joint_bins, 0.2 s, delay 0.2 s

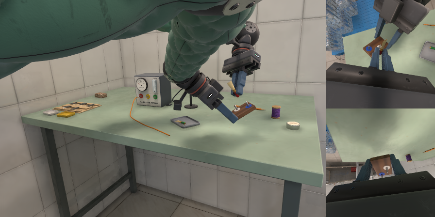R joints 107 -16 -110 74 -113 77 -78, 804 409 76, 69 -7 -72, 10 100 0, 49. L joints -59 135 41 70 153 -93 29, 844 444 138, -37 -49 -79, -43 84 -32, 8. Torso joints 540. Camera 511 -197 294, 15 95 -27, 98 -17 -6

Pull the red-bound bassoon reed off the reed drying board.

122 125 133 115 141 134 129 90 129 127 131 125 116 133 105 13 128
